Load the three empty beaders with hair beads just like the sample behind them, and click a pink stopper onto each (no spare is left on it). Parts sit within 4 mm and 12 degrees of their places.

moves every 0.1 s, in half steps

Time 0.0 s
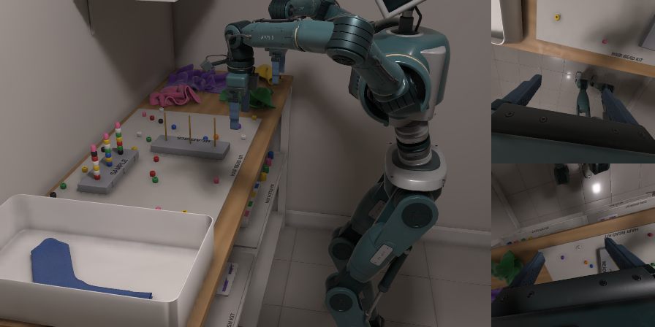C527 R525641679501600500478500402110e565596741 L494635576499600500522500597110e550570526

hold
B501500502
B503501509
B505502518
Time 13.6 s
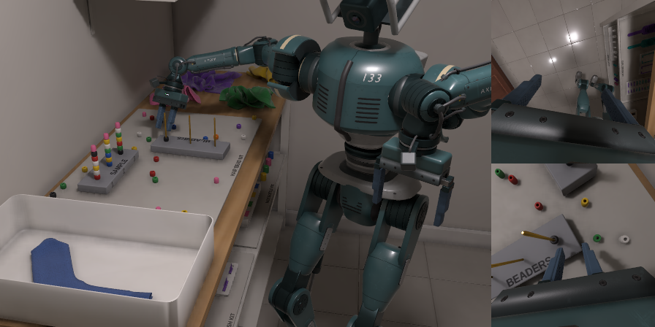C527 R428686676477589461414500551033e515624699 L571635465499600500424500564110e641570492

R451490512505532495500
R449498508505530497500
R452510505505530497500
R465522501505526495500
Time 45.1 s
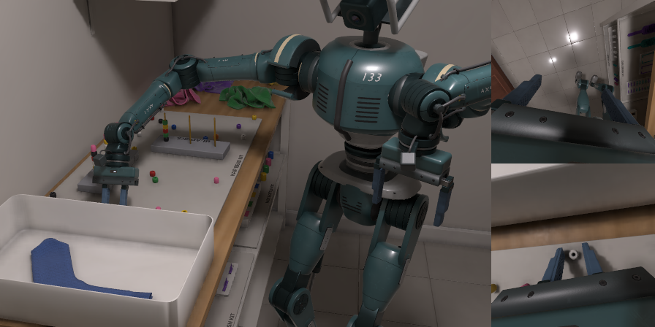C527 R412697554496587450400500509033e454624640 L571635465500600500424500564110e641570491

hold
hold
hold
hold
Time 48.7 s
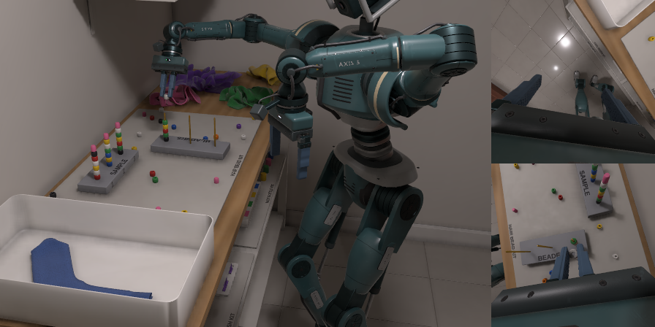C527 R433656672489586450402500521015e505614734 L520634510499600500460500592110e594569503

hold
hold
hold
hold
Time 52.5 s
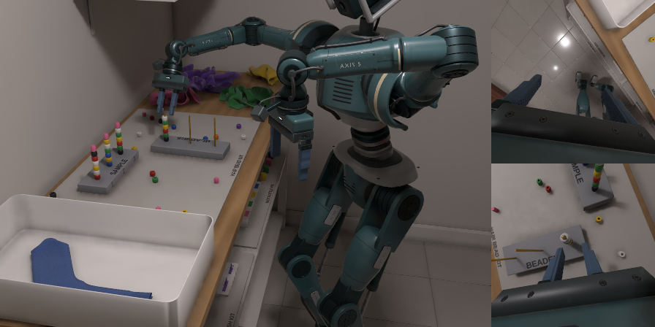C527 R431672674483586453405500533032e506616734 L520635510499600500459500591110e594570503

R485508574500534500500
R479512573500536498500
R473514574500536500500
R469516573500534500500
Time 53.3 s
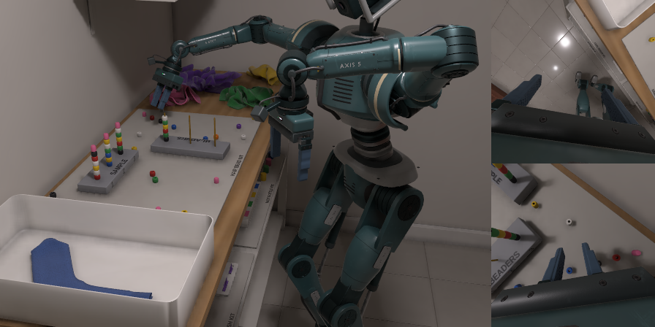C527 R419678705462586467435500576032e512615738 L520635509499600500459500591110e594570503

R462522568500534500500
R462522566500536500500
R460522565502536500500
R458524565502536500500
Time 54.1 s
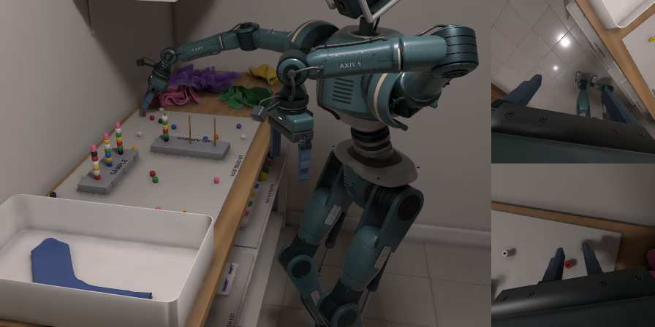C527 R402689733451587490481500598032e502620731 L520635509499600500459500591110e594569503

R482520531502520500500
R488514518500512500500
R494508507
hold
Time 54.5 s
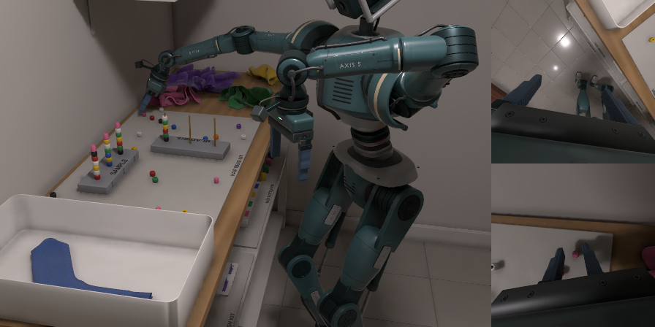C527 R400691736450587494488500599032e498622727 L520635509499600500459500591110e594569503

hold
hold
R502518502
R501534504
R502530502
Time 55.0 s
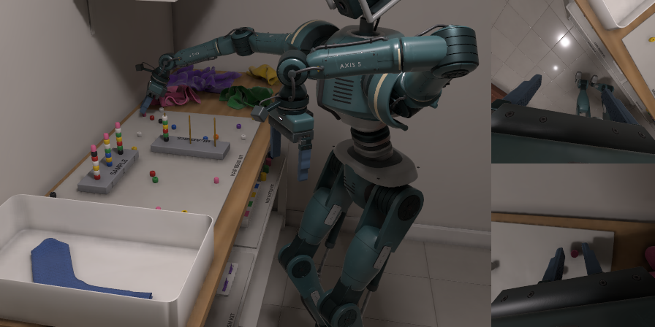C527 R400695737450587494488500599032e497624726 L520635509499600500459500591110e594569503

R500516500500500500474
hold
hold
hold
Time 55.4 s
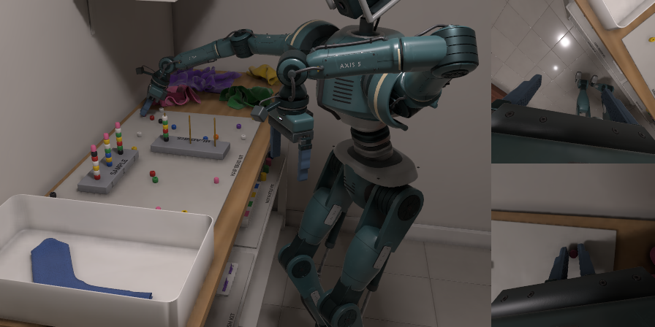C527 R400697737450587494488500599018e497625726 L520635509499600500459500591110e594569503

hold
hold
hold
hold
R510482490500494500500
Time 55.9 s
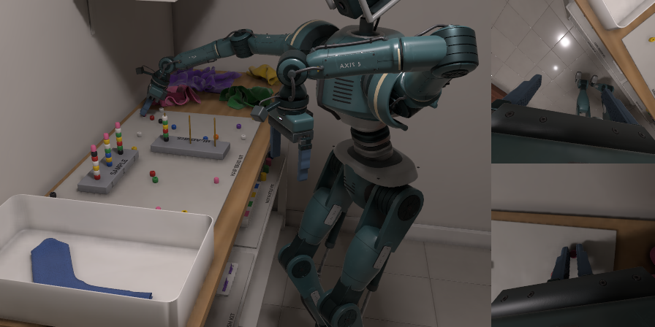C527 R400697736450587494487500599013e497625726 L520635509499600500459500591110e594569503

R521466478500488500500
R531456459500478500500
R534454442500468500500
R536456432500464500500
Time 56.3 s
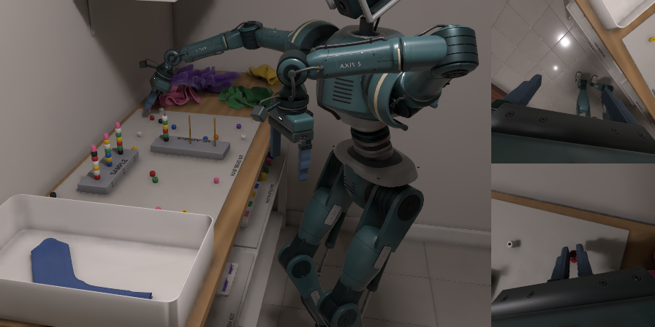C527 R407687726452587485469500595013e505619733 L520635509499600500459500591110e594569503

R537460428500464500500
R535462426500464498500
R535464426500462498500
R535466426500462500500
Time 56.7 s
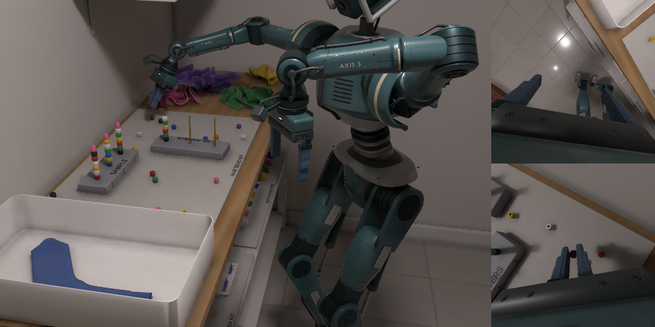C527 R415679710459587473444499583013e510616737 L520635509499600500459500591110e594569503

R535466426498464500500
R535468426498464500500
R535468426500464500500
R538470424500464500500
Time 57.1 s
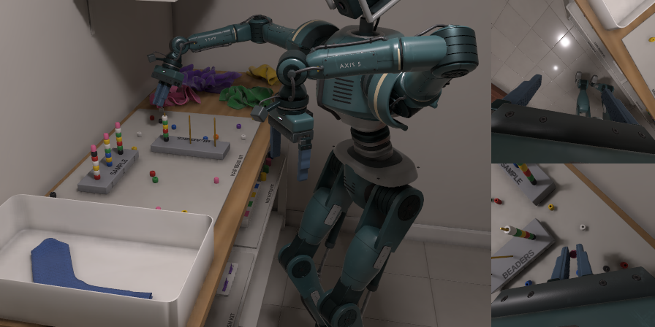C527 R423672694467587462424499565013e512615738 L520635509499600500459500591110e594569503

R536470424500464500500
R536470424500464498500
R533472425500464498500
R530476435500470500500
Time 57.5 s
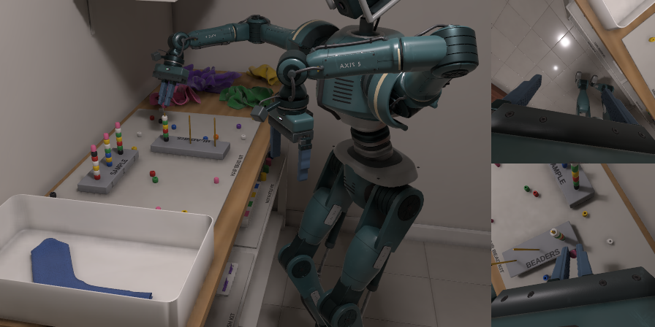C527 R430666679478587456410500544013e509615737 L520635509499600500459500591110e594569503

R523480446498474500500
R517488458498480500500
R508494473500488500500
R502496488
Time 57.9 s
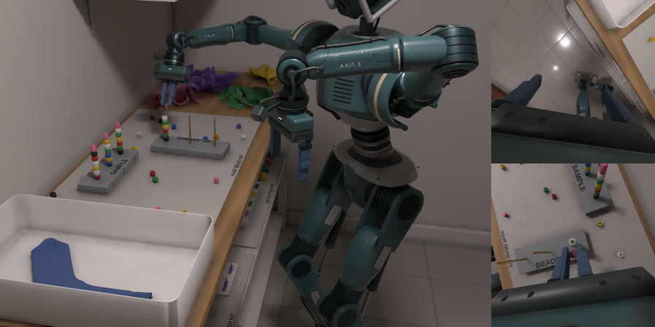C527 R433663669485587453405500530013e506615735 L520635509499600500459500591110e594569503

R501498496
hold
hold
R492504478e484496491
R488506459e471496482
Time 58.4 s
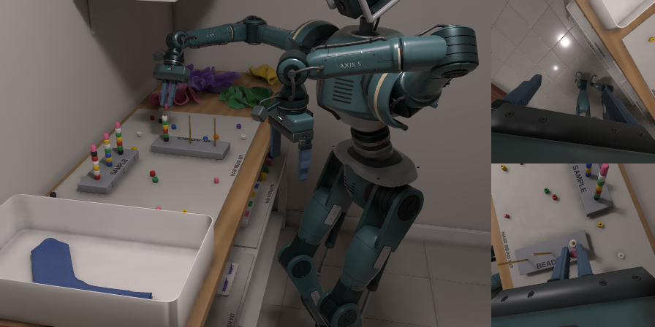C527 R433663667485587452405500530013e505615734 L520634510499600500459500591110e594569503

R490508469
R496512491
R500514500
R500516502
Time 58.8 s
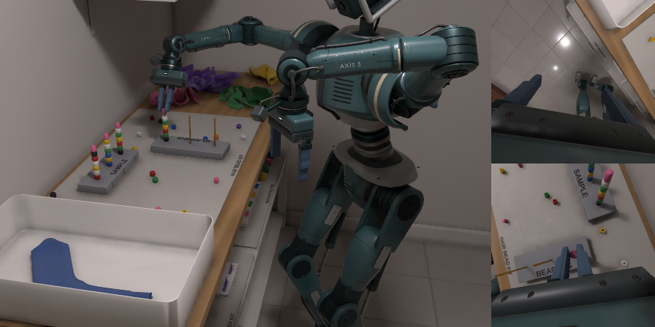C527 R432665663485587453405500530013e502615732 L520635510499600500459500591110e594570503

R500512500
hold
hold
R500508500
R500516500
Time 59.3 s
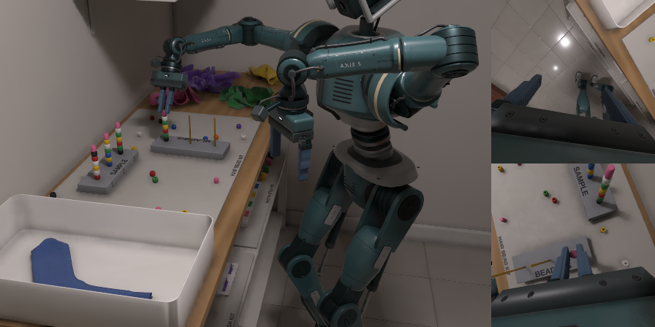C527 R432667664485587453405500530013e503616732 L520635510499600500459500591110e594569503

R500524500
R500534500
R500542500
R498546500
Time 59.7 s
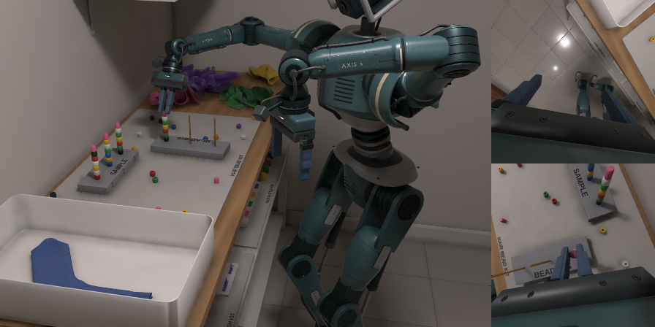C527 R432667664483586451405499530013e503616732 L520634509499600500459500591110e594569503

R498548500
hold
hold
hold
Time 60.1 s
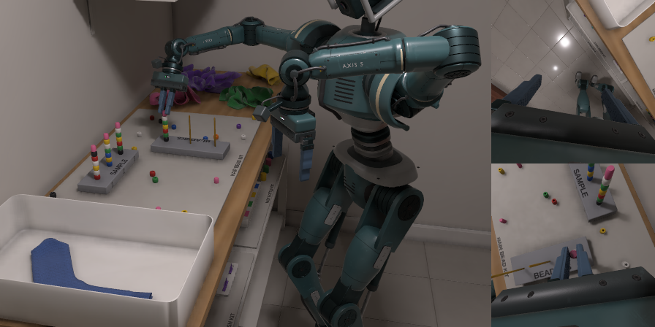C527 R432668663483585451405499530013e503616732 L521635509499600500459500591110e594570503

R498528500
R498512500
R498504500
R498498500
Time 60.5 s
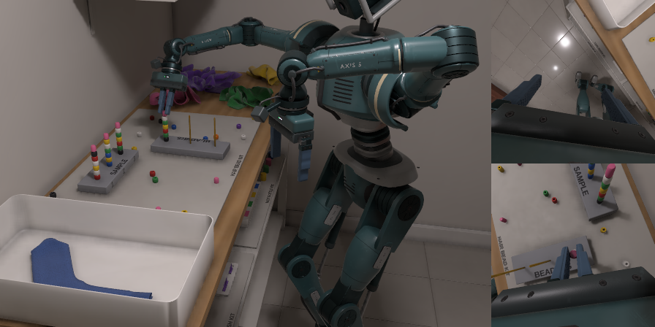C527 R432668663485586452405500530013e503616732 L520635509499600500459500591110e594570503

R498496500
hold
hold
R498498500
R498500500500500500520
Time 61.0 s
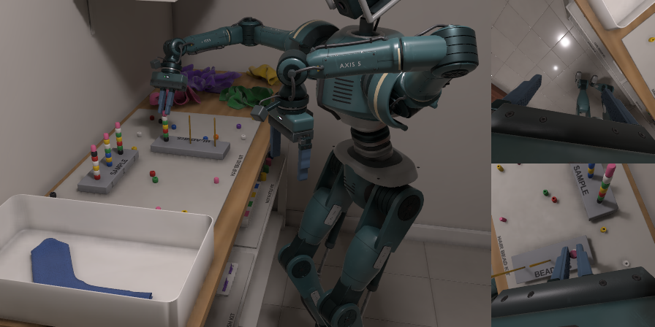C527 R432668663485587453405500530013e502616732 L520634510499600500459500591110e595569503

hold
R500502500
hold
R502500502
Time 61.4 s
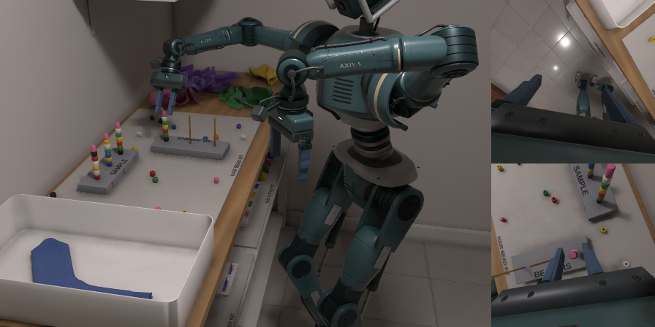C527 R432668663485587453405500530033e502616731 L520635509499600500459500591110e594569503

R500486518500504500500
R498474540500510500500
R488484569500520500500
R476502591500528500500
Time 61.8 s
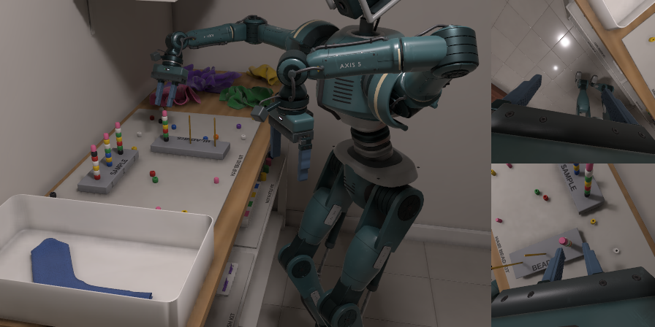C527 R430664675480587455409500540033e506615735 L520635509499600500459500591110e594569503

R468520598500530500500
R465530595500530500500
R465538593500530500500
R463542591500530500500
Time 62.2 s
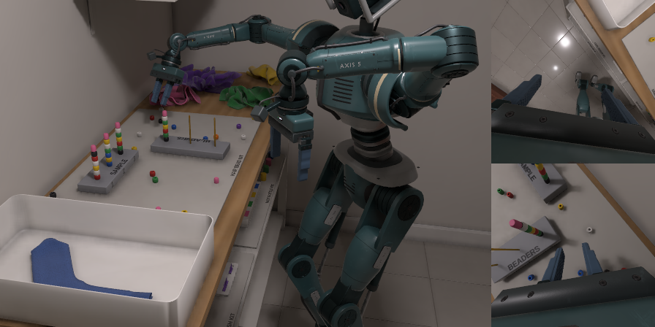C527 R423670693471587459419500558033e511615737 L520635509499600500459500591110e594570503

R464546589500530500500
R462550588500530500500
R462552586500530500500
R465552583502530500500
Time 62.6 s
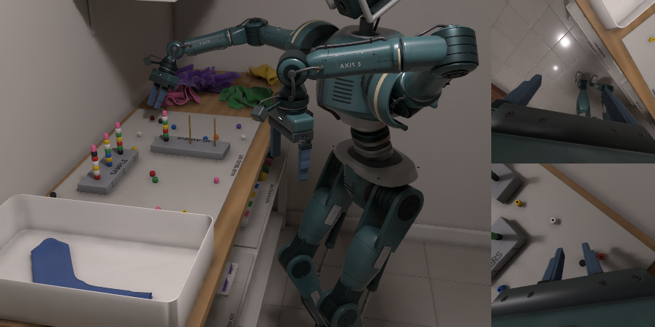C527 R414682715462587468436501577033e509617736 L520635509499600500459500591110e594570503

R469546573502526502500
R474540560500522502500
R482532539500516500500
R489524524502510500500
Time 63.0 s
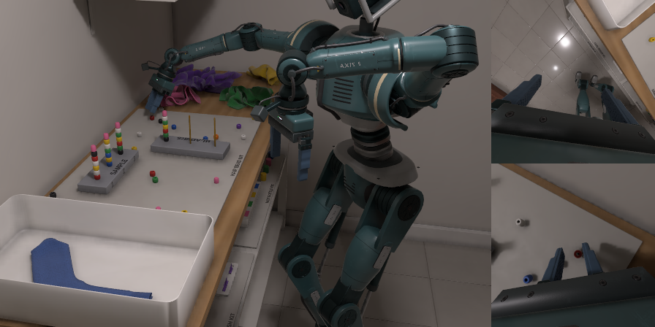C527 R409690726458587474448500585033e504620733 L520635510499600500459500591110e594570503

R496512511502506500500
hold
hold
hold
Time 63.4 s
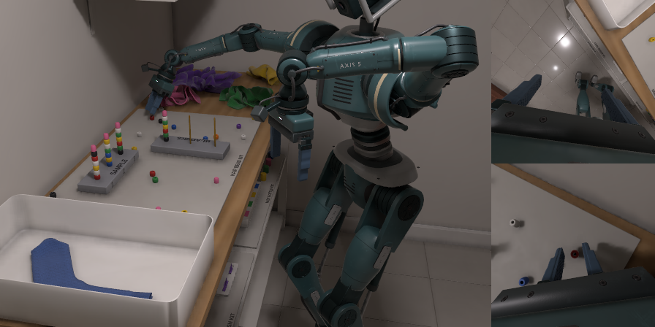C527 R409691727457587475449500586033e504621732 L520635509499600500459500591110e594570503

R500520500
R502536500e489506492
R500532500
R500516500500500500474
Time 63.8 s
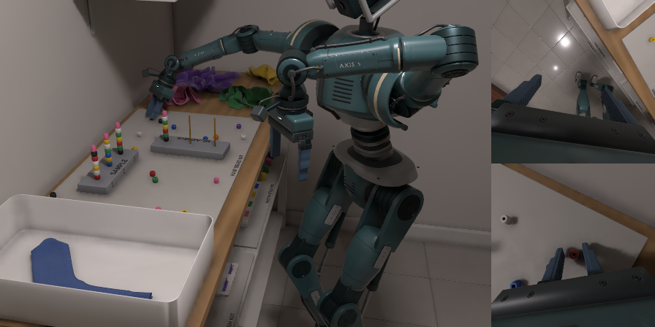C527 R409697727457587475449500586033e502622731 L520635509499600500459500591110e594569503

hold
R500500500
hold
hold
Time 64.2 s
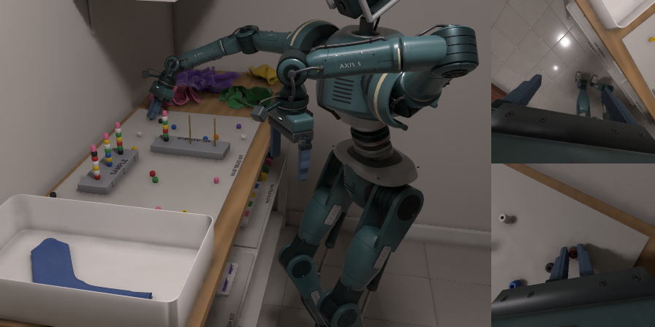C527 R409697727457587475449500586016e502622731 L520635509499600500459500591110e594569503

hold
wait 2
R513478495500496500500
R529456488500490500500
R549444471500484500500
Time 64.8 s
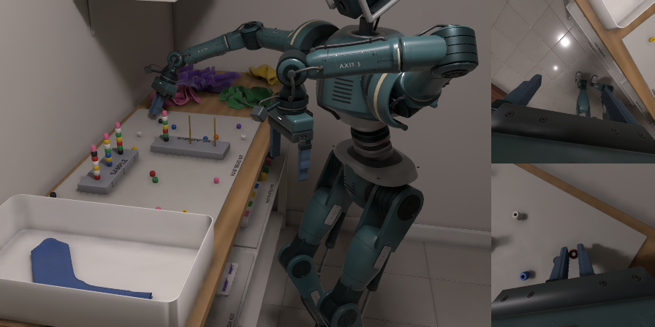C527 R413691725458587473445499583016e506620734 L520635509499600500459500591110e594569503

R563444450498476500500
R570448437498474500500
R573456429500474500500
R574462425500472500500
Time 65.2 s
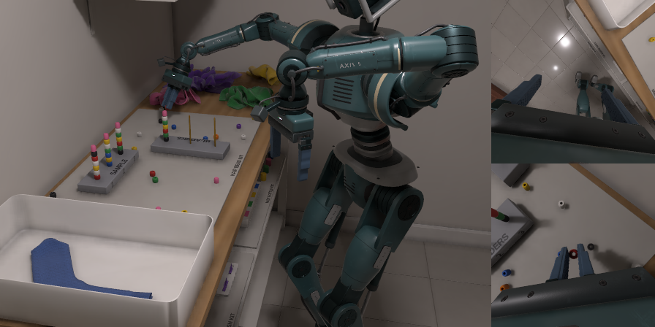C527 R429681711464587466430499571016e519613742 L520635509499600500459500591110e594569503

R573464423498472500500
R573468423498472498500e536494515
R573470421500472498500
R571470421500474500500
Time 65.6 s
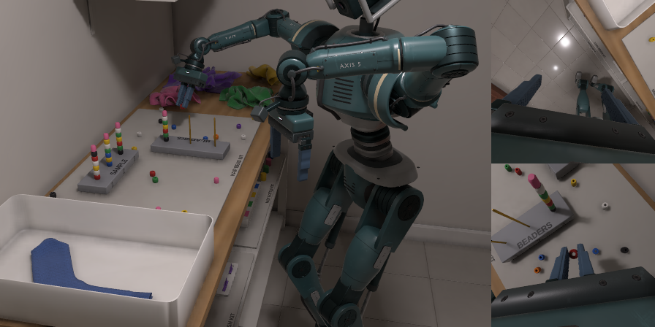C527 R445673694472587459417499556016e528611745 L520635509499600500459500591110e594570503

R573472421498474500500
R573474421498474498500
R572476419500472498500
R570476418500472500500
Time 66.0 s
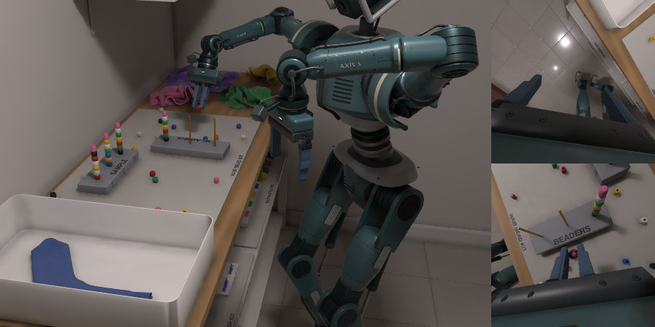C527 R458668679480587455409500540016e531610746 L520635509499600500459500591110e594569503

R569476420498474500500
R561480429498478498500
R549484440500480498500
R533490456500486500500
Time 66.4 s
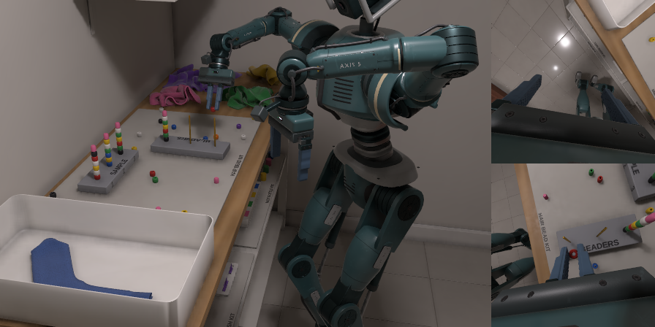C527 R472663663488587452403500524016e529610745 L520635509499600500459500591110e594569503

R520496471498492500500
R509498486498496500500
R501498494500498500500
R498500500
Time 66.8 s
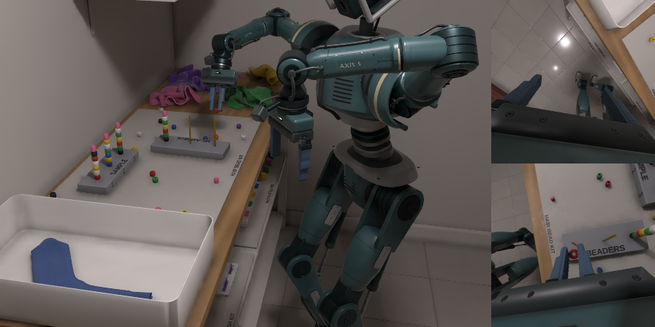C527 R474663659490587451402500520016e527610745 L520635509499600500459500591110e594570503

hold
hold
hold
R497502477
R492504458
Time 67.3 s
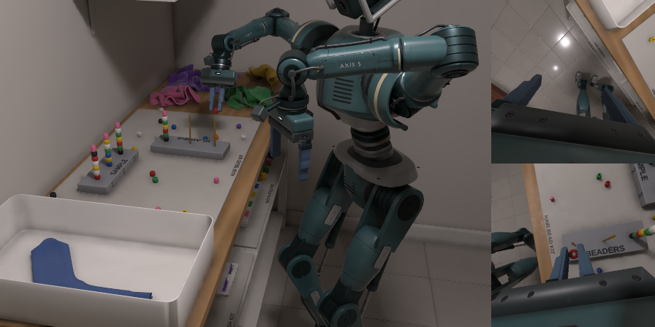C527 R474663658490587451402500520016e525611744 L520635510499600500459500591110e594570503

R494508468
R498512491
R500518500
R500524500
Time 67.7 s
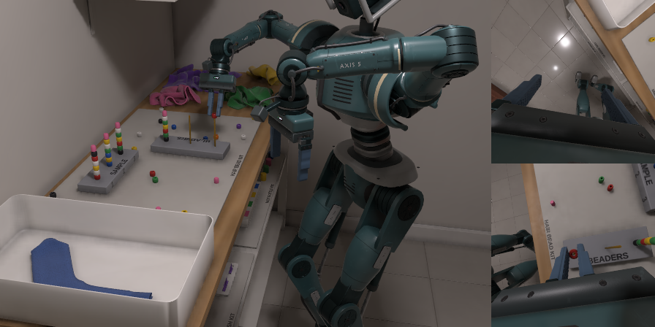C527 R473666654490587451402500520016e521612743 L520635510499600500459500591110e594570503

R500536500
R500546500
R500560500
R500568500
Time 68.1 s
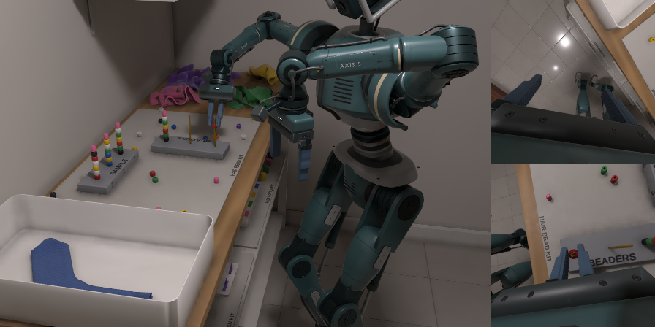C527 R473676653490587451402500520016e519613742 L520635509499600500459500591110e594570503

R498568500
R498558500
R498542502
R500526502500500500516
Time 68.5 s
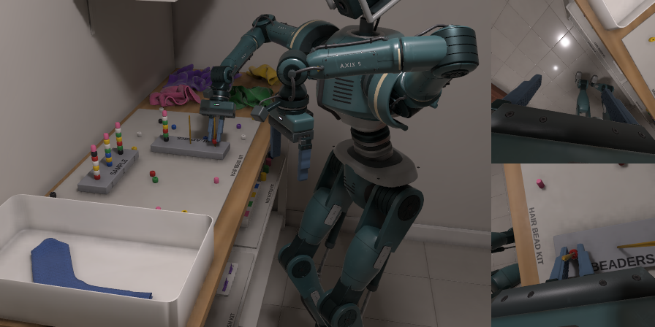C527 R473688654490587451402500520016e516615740 L520635510499600500459500591110e594570503

R500512500
hold
R500500500
hold
hold
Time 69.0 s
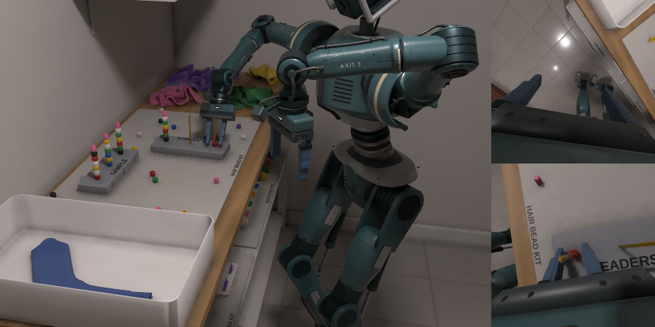C527 R473690654490587451402500520032e516615740 L520635509499600500459500591110e594570503

R508494520
R522486543
R541488561e572470529
R555494572e592466531
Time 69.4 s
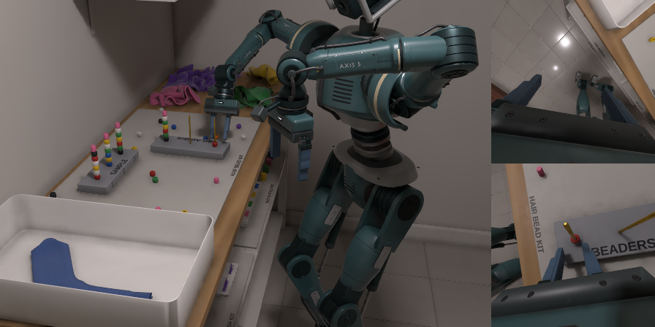C527 R478688662490587451402500520032e525611744 L520635509499600500459500591110e595570503

R562498576
R565504574
R561512563
R549514551
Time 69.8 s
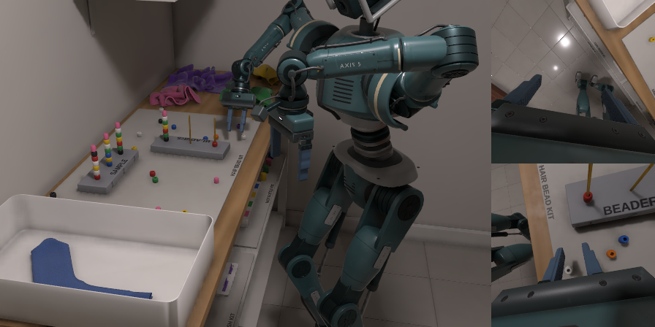C527 R492689678490586451402500520032e545602748 L520635509499600500459500591110e594570503

R534514535
R518514522
R508510510
hold
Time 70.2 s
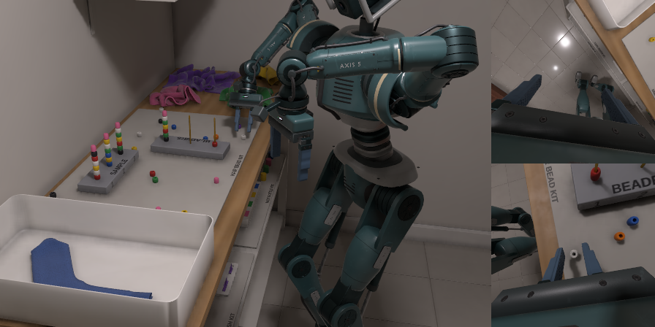C527 R497691683490586451402500520032e551600747 L520635509499600500459500591110e594570503

hold
hold
R500520498
R502538498
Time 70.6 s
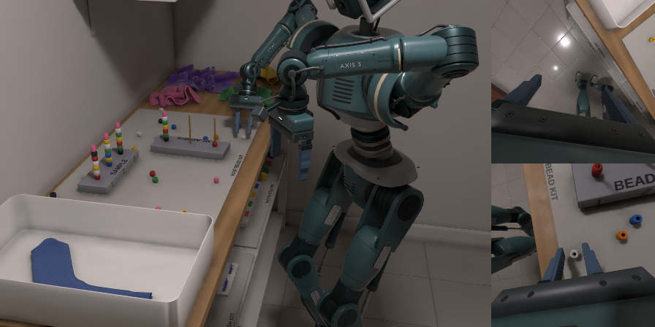C527 R497693683490587451402500520032e549600747 L520635509499600500459500591110e594570503

R500532498e481514502
R500516500500500500474
hold
hold
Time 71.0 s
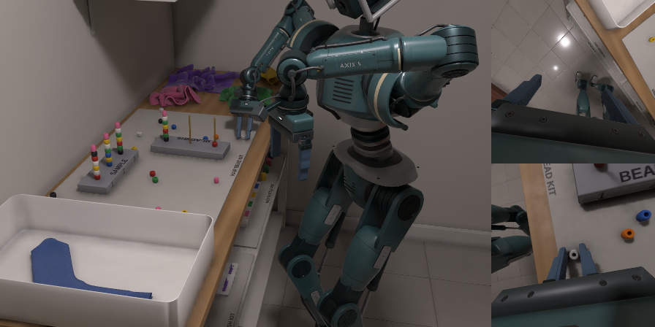C527 R497697683490586451402500520018e546602748 L520635509499600500459500591110e594569503

hold
hold
hold
hold
R495478495
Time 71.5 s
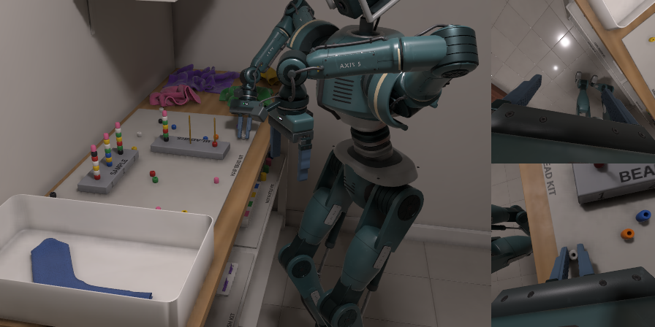C527 R497697683490587451402500520016e547602748 L520635509499600500459500591110e594569503

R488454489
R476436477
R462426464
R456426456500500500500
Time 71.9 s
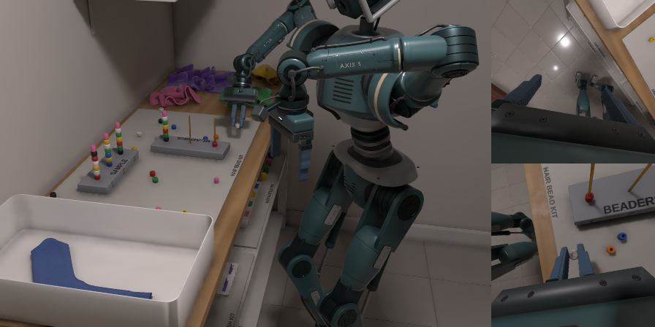C527 R492684678490587451402500520016e548601748 L520635509499600500459500591110e594569503

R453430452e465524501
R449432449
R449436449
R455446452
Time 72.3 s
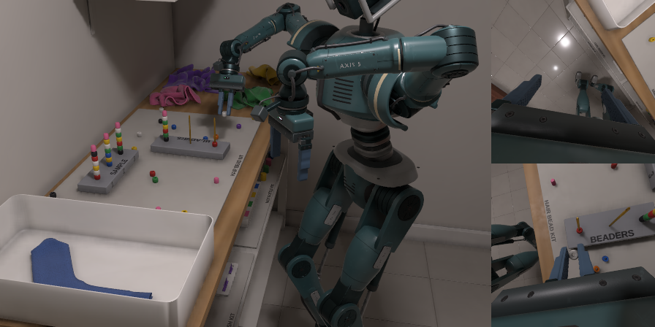C527 R481669667490587451402500520017e537606747 L520635509499600500459500591110e594570503

R462458458
R474472468
R484484478
R492492488
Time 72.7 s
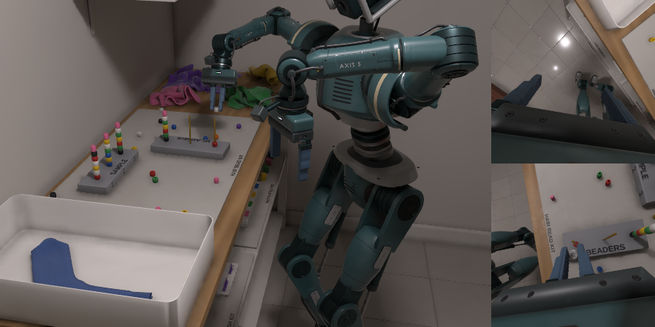C527 R475662659490587451402500520016e528609745 L520635509499600500459500591110e594570503

hold
hold
hold
R497504477
R492506458
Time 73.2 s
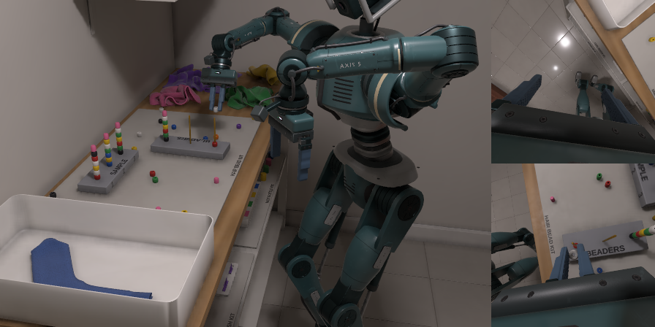C527 R474663657490587451402500520016e525610744 L520635510499600500459500591110e594570503

R494510468
R498512491
R502514500
R500514500
